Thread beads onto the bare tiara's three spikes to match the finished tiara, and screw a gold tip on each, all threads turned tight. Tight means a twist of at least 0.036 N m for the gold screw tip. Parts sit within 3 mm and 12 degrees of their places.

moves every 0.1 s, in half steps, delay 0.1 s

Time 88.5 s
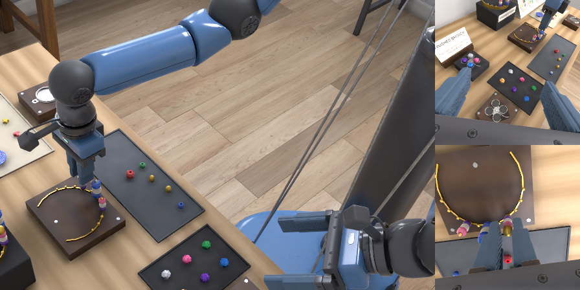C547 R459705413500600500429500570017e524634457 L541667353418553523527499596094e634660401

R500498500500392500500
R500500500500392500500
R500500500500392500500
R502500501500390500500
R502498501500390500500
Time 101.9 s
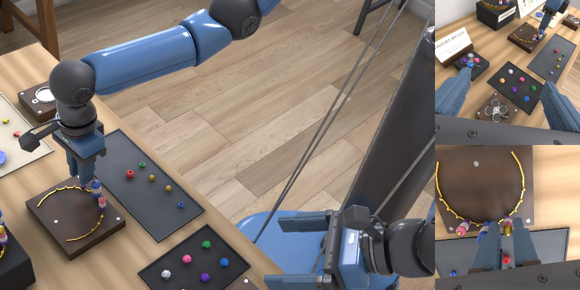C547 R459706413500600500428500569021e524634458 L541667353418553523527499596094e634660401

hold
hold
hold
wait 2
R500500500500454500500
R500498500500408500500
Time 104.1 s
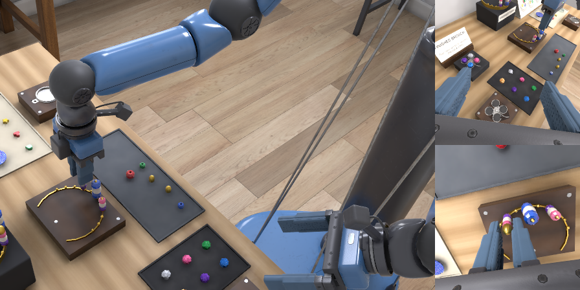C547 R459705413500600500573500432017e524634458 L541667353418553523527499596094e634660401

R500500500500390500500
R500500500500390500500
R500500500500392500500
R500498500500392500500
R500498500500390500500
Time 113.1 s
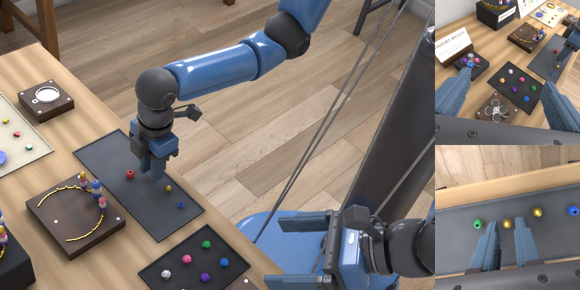C547 R492717427500600500568500427023e555655476 L541667353418553523527499596094e634660401

R500514500
R500508500
hold
hold
R502500501500500500485
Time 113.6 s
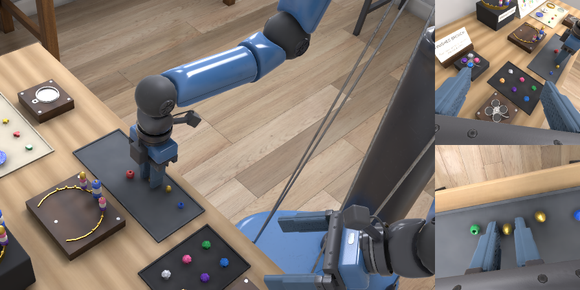C547 R492720427500600500568500427023e555655476 L541667353418553523527499596094e634660401

hold
R500500500
hold
hold
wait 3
R497488497500484500500
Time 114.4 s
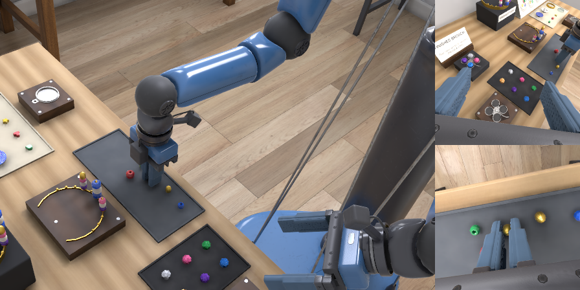C547 R492720427500600500568500427011e555655476 L541667353418553523527499596094e634660401

R491472490500468500500
R482454479500464500500
R473444468500464500500
R461444453500464500500
R452452443500464500500
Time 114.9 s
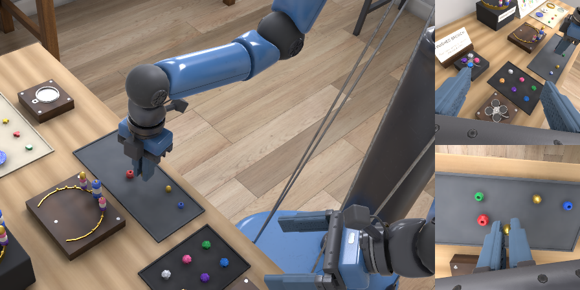C547 R487710421500600500587500450011e551653472 L541667353418553523527500596094e634660401

R449464440500464500500
R450474441500464500500
R457482447500464500500
R462490457500464500500
R472500469500464500500
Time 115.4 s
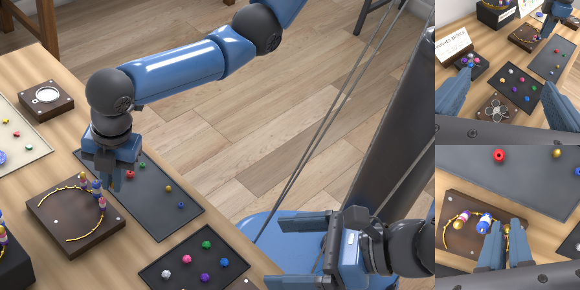C547 R474702405500600501599500483011e536642458 L541667353418553523527499596094e634660401

R482506479497466501500
R491508489497476501500
R498504495500488500500
hold
R500500500
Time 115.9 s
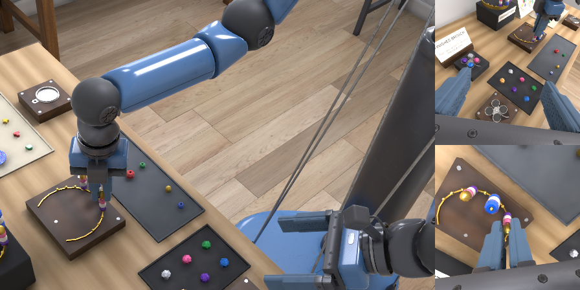C547 R470703401500600500600500506011e530636453 L541667353418553523527499596094e634660401

hold
hold
R500500500
R500504500
R502506501
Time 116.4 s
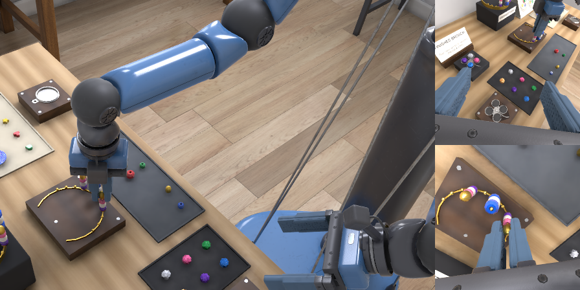C547 R470704401500600500600500505011e530636453 L541667353418553523527499596094e634660401

R502506501
R500504500
R500504500
hold
hold
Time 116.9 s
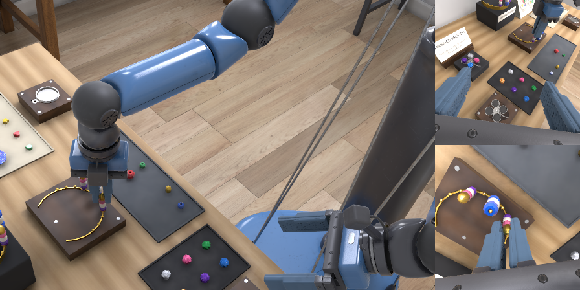C547 R470705401500600500600500505011e530636453 L541667353418553523527500596094e634660401

hold
R500502500500542500500
R500502500500584500500
R500502500500600500500
R500502500500602500500
R500502500500600500500
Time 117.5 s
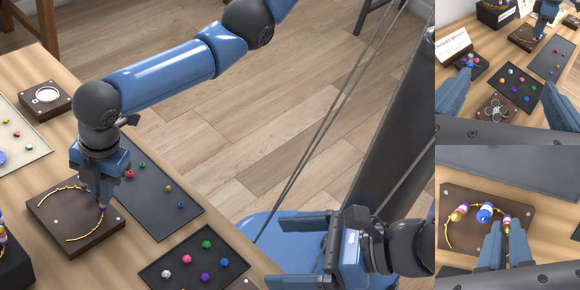C547 R470705401500600500590500456011e530636453 L541667353418553523527500596094e634660401

R500502500500600500500
R500502500500602500500
R500502500500602500500
R500502500500600500500
R500502500500600500500
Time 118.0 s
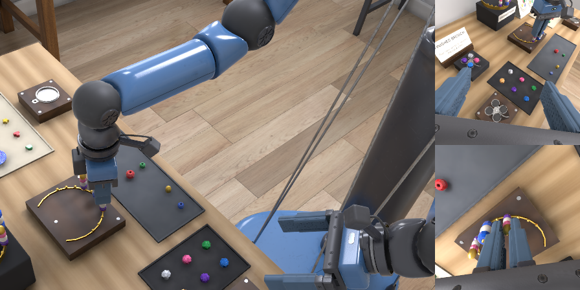C547 R470705401500600500516500401011e530636453 L541667353418553523527500596094e634660401

R500502500500602500500
R500502500500602500500
R500502500500600500500
R500502500500600500500
R500502500500600500500
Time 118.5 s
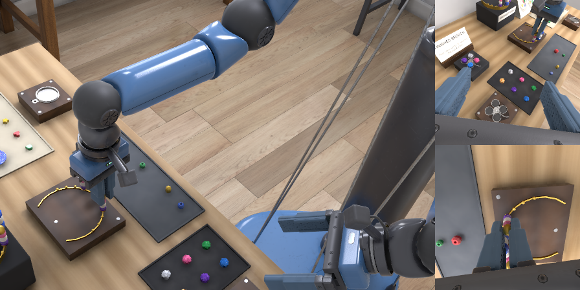C547 R470705401500600500429500430011e530636453 L541667353418553523527500596094e634660401

R500502500500602500500
R500502500500602500500
R500502500500600500500
R500502500500600500500
R500502500500594500510
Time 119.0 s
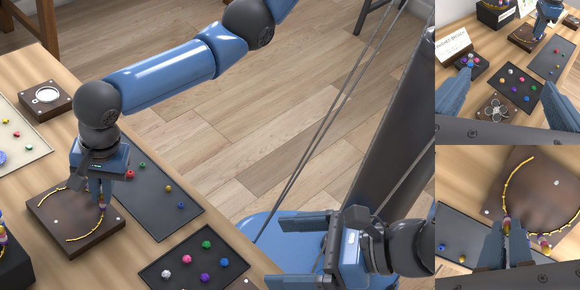C547 R470705401500600500402500518011e530636453 L541667353418553523527500596094e634660401

R500502500500562500506
R500502500500526500500
hold
hold
R500500500500500500500
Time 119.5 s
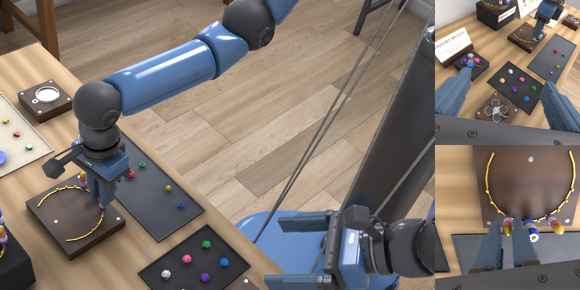C547 R470705401500600500421500561017e530636453 L541667353418553523527499596094e634660401

hold
hold
hold
R500498500500454500500
R500498500500408500500
R500498500500392500500
